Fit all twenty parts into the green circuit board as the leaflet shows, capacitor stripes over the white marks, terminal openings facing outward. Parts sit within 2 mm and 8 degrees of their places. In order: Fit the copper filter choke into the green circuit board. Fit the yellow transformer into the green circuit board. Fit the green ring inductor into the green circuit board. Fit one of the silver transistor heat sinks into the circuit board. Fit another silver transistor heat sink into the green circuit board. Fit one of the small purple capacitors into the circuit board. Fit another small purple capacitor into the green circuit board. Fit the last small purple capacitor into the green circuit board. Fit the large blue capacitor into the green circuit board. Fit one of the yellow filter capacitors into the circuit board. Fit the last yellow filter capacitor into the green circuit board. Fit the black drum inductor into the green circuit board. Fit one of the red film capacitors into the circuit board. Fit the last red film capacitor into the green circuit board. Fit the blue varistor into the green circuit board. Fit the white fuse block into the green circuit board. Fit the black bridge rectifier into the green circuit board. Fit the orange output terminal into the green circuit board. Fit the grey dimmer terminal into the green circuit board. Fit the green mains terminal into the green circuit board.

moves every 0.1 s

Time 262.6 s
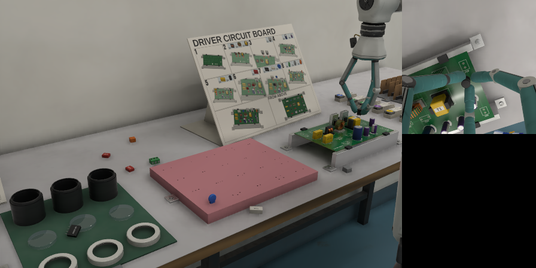C522 R609596528500600500595500470010t500488699i509505698m490507699e653504451

R501496491500450500500
R501497490500450500500t500503499m502496499
R501497491500454500500
R500498491499461500500e500502500
R500502494499472500500
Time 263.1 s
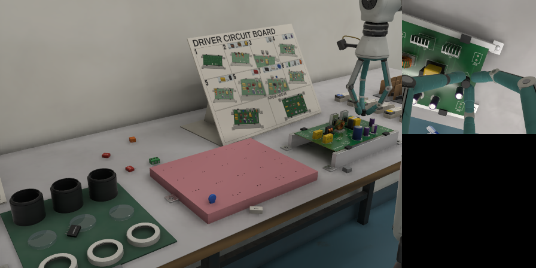C522 R610595524500600500590500543010t500488699i509505698m490507699e655503449

R500506495500482500500
R500506497500491500500
hold
hold
hold
hold
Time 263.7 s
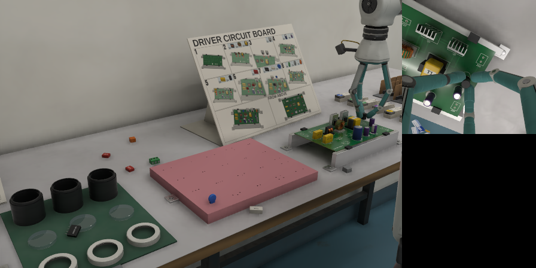C522 R610597524501600500585500553010t500488699i509505698m490507699e655504448

R499501499500501501500t500504498i498499499m503495498
R499504499500502502500t500505498i497498499m504494498
hold
hold
hold
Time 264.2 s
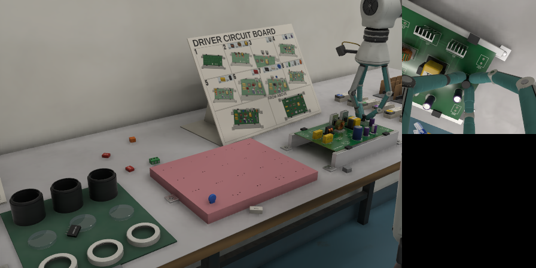C522 R610598524499600499586501552008t500488699i506503697m489507699e655504448

R500499498
hold
hold
R499501499499500498500
R499503499498500497500
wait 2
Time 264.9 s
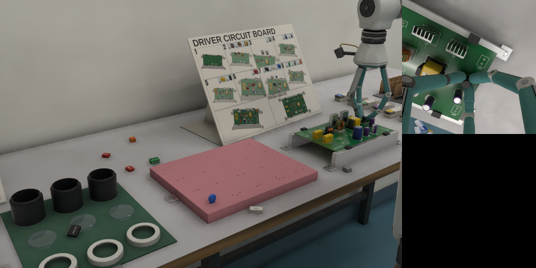C522 R610600524501600498586500552008t500488699i506503697m489507699e654504450

R500499498500500499500
hold
hold
hold
R500499498
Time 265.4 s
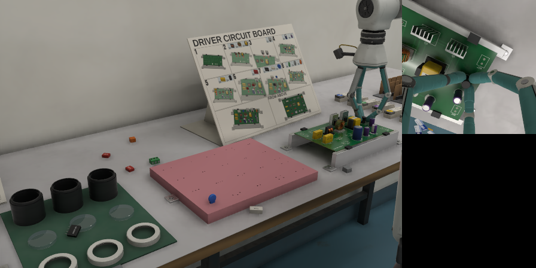C522 R610600524502600498586499552008t500488699i506503697m489507699e653504450

R499501499t500503500m504496499
Rt500501500m501499500
Rt500499500i501500500m499500500
Ri501501500m499500500
R500499499t500498500i502501500m498501500
Rt500497500i503502500m498501500
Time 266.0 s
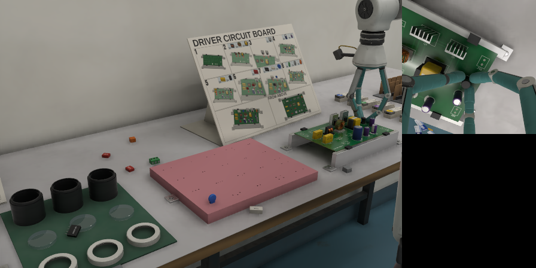C522 R610600524502600498586499552011t500487699i507504697m488508700e653504450

Rt500496500i503502500m497502500
Ri505503501m497501500
Ri505503501
Ri505503502
Rt500499500
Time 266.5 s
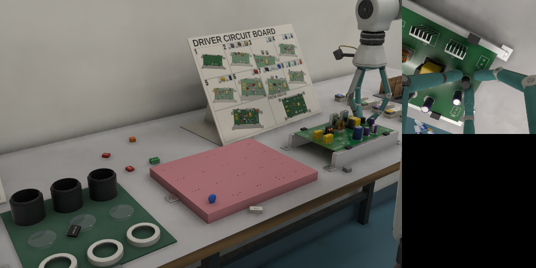C522 R610600524502600498586499552021t500483699i514508699m485509700e653504450

Ri502501501
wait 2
R500490499
R500480499
R499468498
R496462497500501500500e501499499
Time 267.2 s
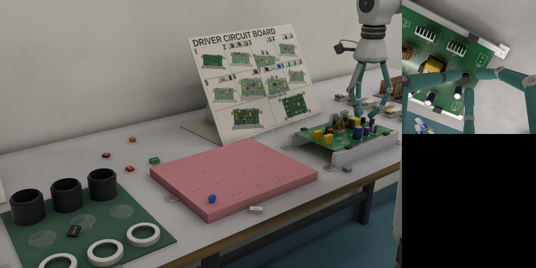C522 R610595524502600498586499552023t500482699i515509700m485509700e654503450

R488466494500504500500
R477475491500508500500t500497500i503502500m497502500
R463487485500512500500i504502500
R451497481500516500500t500497500i503502500
R441502478501520500500
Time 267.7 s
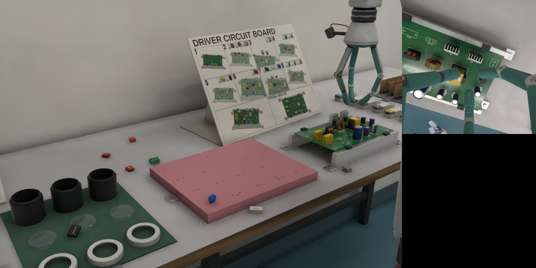C522 R601586521502600498591499542029t500479699i518510700m482511700e653502451

R436505476501522500500e480505521
R433505474500523500500
R432505474500523500500
R432506474500523500500
R432506474501523500500
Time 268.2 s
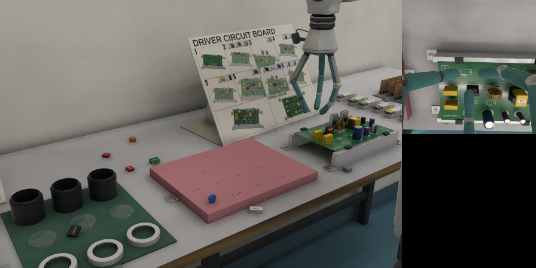C522 R573588511502600498599498511030t500478699i519511700m482511700e642503461

R432506474501523500500
R432505473501523501500
R432505473500523501500
R432505473500523501500
R431506474500523500500
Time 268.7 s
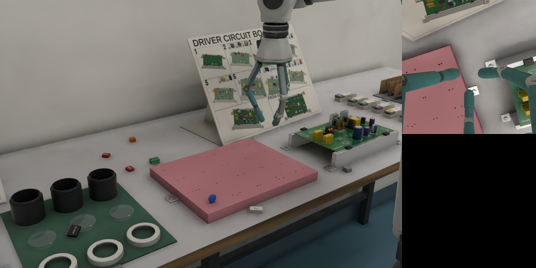C522 R543591500501600499597499477030t500478699i519511700m482511700e623504473

R431506474501524500500
R431505474501524500500
R431505473501523501500
R431505474501523501500e439506512
R431506474501523501500e434504509
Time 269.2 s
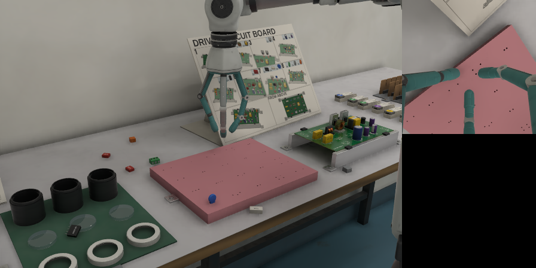C522 R510595488501600499581499442030t500478699i519511700m482511700e596508481

R430505475501523501500
R430505475500523501500
R430504475500523501500
R431505474500523501500
R432505475501522501500
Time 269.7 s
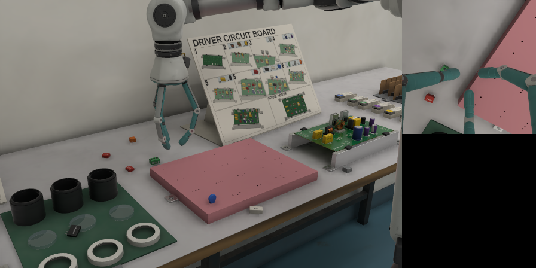C522 R479598477501600499557499418030t500478699i519511700m482511700e566510481

R435506477501521501500
R446507481501518501500
R458510485501514501500
R475514490501509501500
R487516494
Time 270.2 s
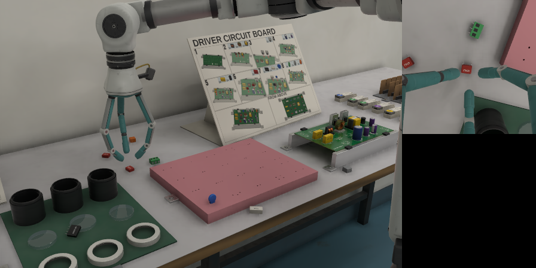C522 R456602470500600500534500406030t500478699i519511700m482511700e544513474

R495512497500502500500
R499506499
hold
hold
hold
R500504499500504501500
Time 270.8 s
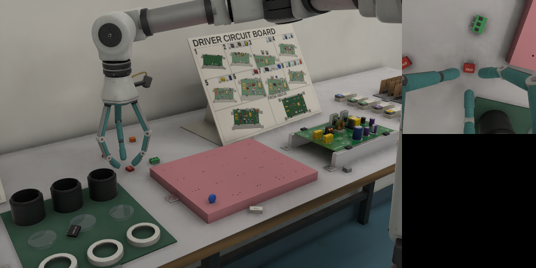C522 R455606470500600500533500405030t500478699i519511700m482511700e543515473

R500509499500508500500
R500512499500509500500
R500511499501508500500t500502500i497498500m503498500
R500507499t500504500i495497500m504497500
Rm504497500
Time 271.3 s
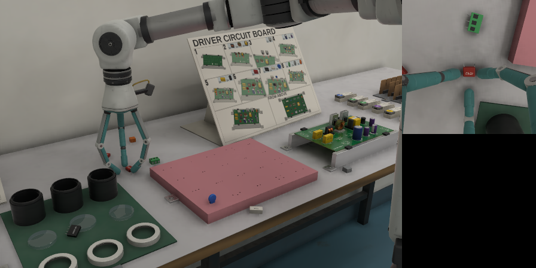C522 R455610470500600500522500403026t500480699i516509700m484509700e542517473

Rt500504501i496497500m504497500
R501499499t500504500i497498500
Rt500501500i499499500m501499500
Rt500501499i497498499m502499499
hold
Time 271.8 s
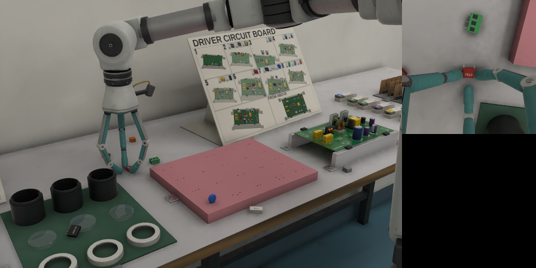C522 R455610470500600500522500402018t500483700i513508700m488507699e542517473

Rt500503499i496497499m503499499
hold
Ri497497499
hold
hold
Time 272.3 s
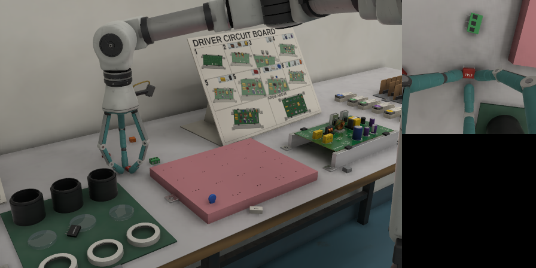C522 R455611470500600500522500402016t500483699i512508700m490506699e542517473

R500493499
R501487498500502500500
R504485497500509500500
R509487495500517500500
R513490494500526500500
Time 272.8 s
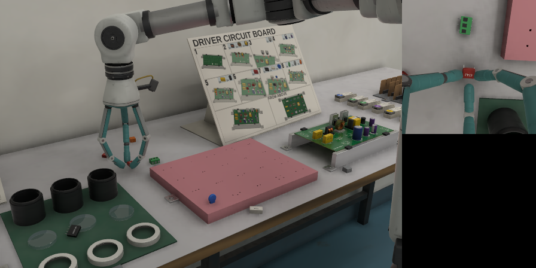C522 R457607469500600500510500400016t500483699i512508700m490506699e544516474

R516491493500531500500e514494506
R518491492500535500500
R519491491499536500500
R519492492499536499500
R519492492500535499500
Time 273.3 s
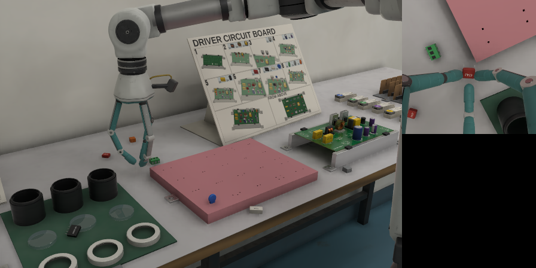C522 R464603466500600500459500409016t500483699i512508700m490506699e551513477

R516492493500530499500
R513493494500524500500
R508495496500515500500
hold
hold
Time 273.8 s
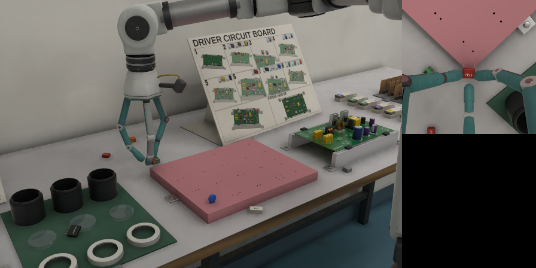C522 R469602465500600500436500423016t500483699i512508700m490506699e555513478

hold
hold
R501505499500500499500
R500511499
R500513499
R500511498
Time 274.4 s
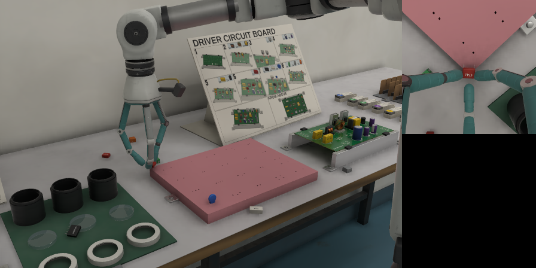C522 R469605465502600500435501424016t500483699i512508700m490506699e554514478

R501506498500500500500
R501501498
R500494499
R499487499
R500484497499498501500
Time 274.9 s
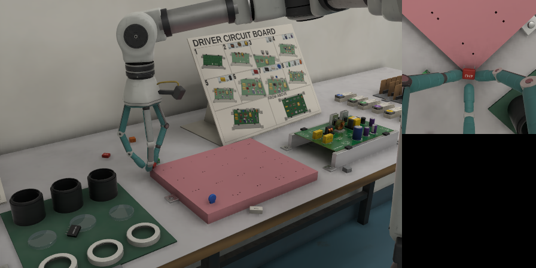C522 R469605465502600500435501424016t500483699i512508699m490506699e554514478

R502485494498494504500
R506490488495485509500
R509494482493477514500
R513497475492469520500
R514499471493464525500
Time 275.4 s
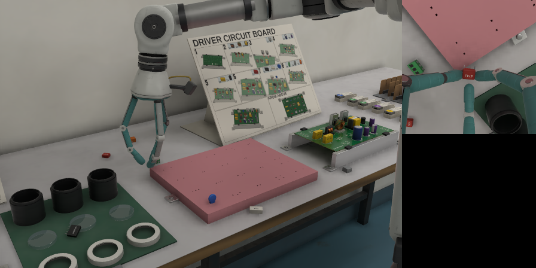C522 R470601459488599491457487411016t500483699i512508699m490506699e566515480

R515499470495463527500e560509504
R514499472496465527500e557507501
R511499477498473523500
R508501484499481517500
R506505491500489510500
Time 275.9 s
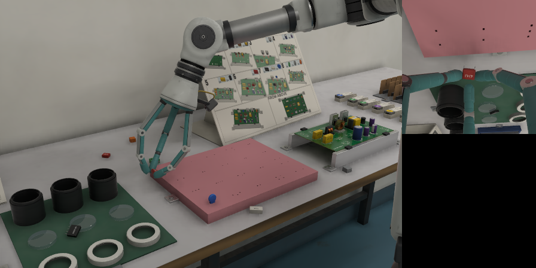C522 R474601447462589474508476403016t500483699i512508699m490506699e587517481

R505509496
R504512500
R504512501500500499500
R503507500503500495500
R501501499507500490500
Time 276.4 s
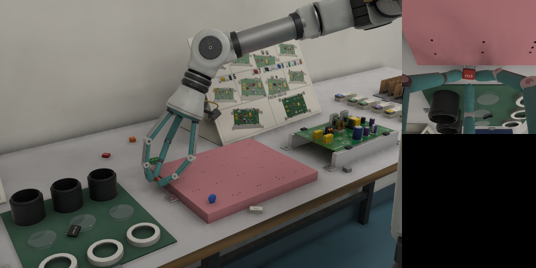C522 R475605447460588472513476404016t500483699i512508699m490506699e589519481

R499496498511500484500
R498494497514500480500
R498494497516500478500
R498495498516501477500
R498496498515501479500e443490493
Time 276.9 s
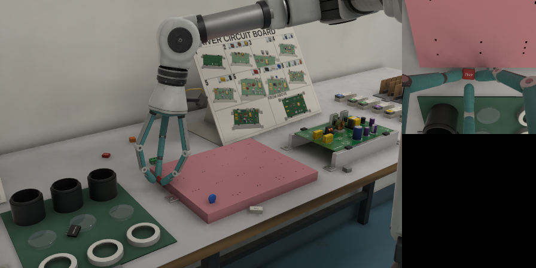C522 R476605448484598489510490401016t500483699i512508699m490506699e569516481

R498496498512500483500e452490492
R500497498508500489500
R500497499
R498492497502500498500
R496487496
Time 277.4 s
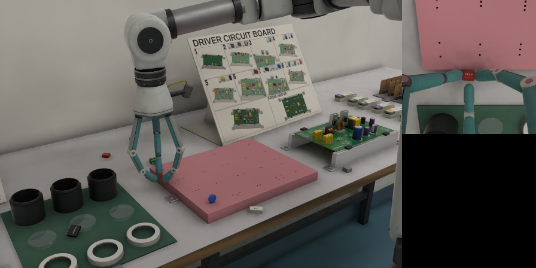C522 R477604448503600502508502400016t500483699i512508699m490506699e556513478

R497482496501501500500
R502481499501502500500
R514485504502506501500
R527490510504510503500
R544493517506516504500
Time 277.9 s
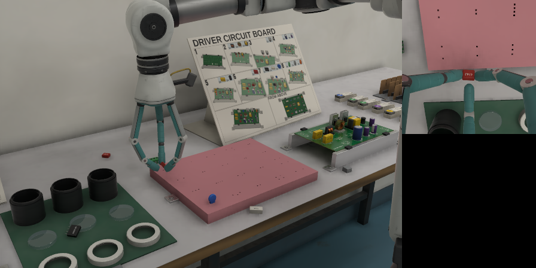C522 R478598449503600504504504400016t500483699i512508699m490506699e559510479

R556493522507520505500
R563493526508523506500
R565493527508525507500
R566493527508525507500
R567493527508525508500
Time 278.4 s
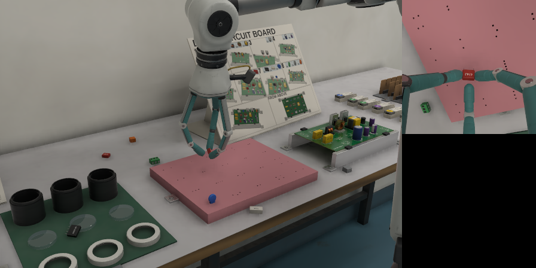C522 R505595462496599516468514406016t500483699i512508699m490506699e590508482

R567493527508524508500
R567493527508524509500
R567493527507524510500
R567492527507524511500
R568492527507524511500e586493450
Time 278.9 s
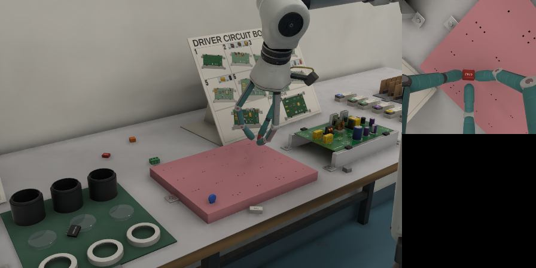C522 R534592475490595529434516426016t500483699i512508699m490506699e627505471

R568492526506524511500
R567493526506523513500
R568493526506523513500
R569493527506523514500e565497419
R569492527505522515500e556500415
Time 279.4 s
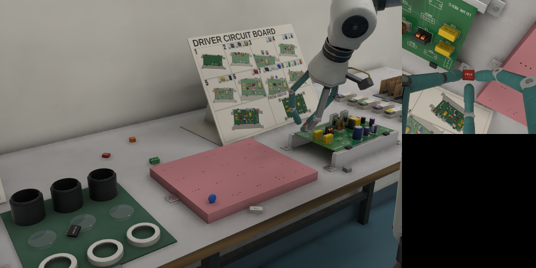C522 R563589489485589542411506455016t500483699i512508699m490506699e660502442

R568493526505521515500
R565494524504520515500
R555497520504517513500
R542502516503513510500
R526510511502508506500
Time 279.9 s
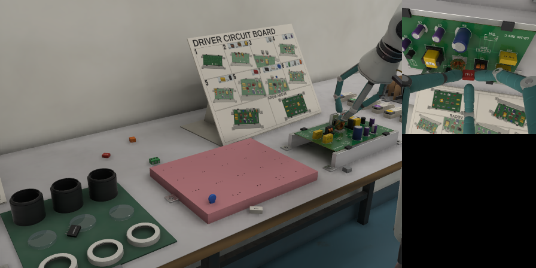C522 R589587499479583552403488481016t500483699i512508699m490506699e674503412

R514515506501504503500
R505512502
R501506500
hold
hold
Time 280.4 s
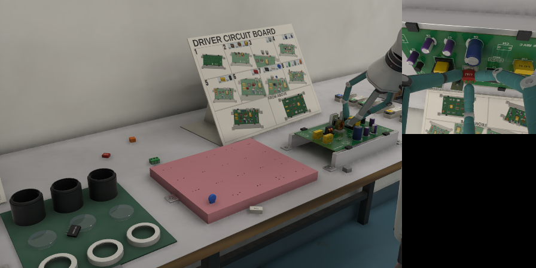C522 R593592501479582554402485484016t500483699i512508699m490506699e675505409

hold
hold
hold
R497499500
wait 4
Rt500505499i496494498m503498499
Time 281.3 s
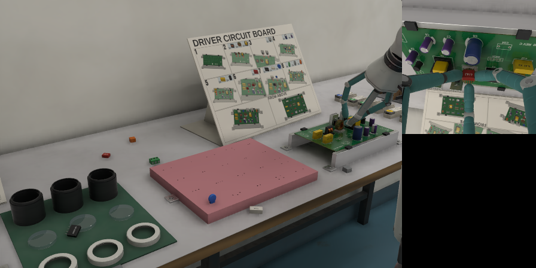C522 R593592501479582553402485484016t500483699i512508699m490506699e675505410

R499500500499499501500i495493498
R499507500m503498499
R499513500498498500500
R498512499i496493498
hold
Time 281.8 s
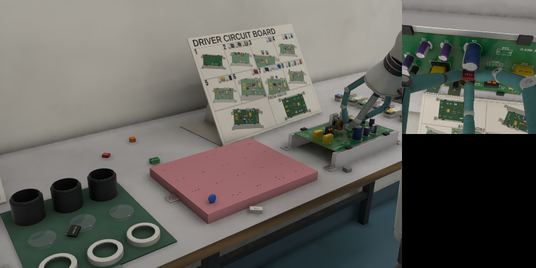C522 R592595502478583552403484483012t500484699i512508699m494504698e674505411

R499502499500500500500
hold
hold
hold
R499501500501499499500
R499503500501498497500
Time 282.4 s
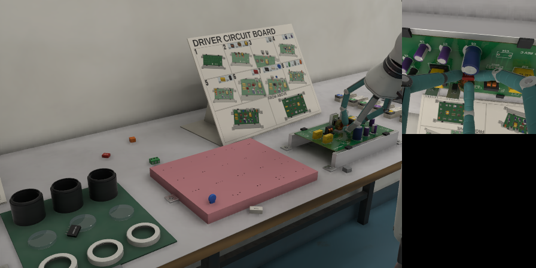C522 R592596502478583552403485483012t500484699i512508699m494504697e674505411

R499503500
hold
hold
hold
hold
R498499500498500499500
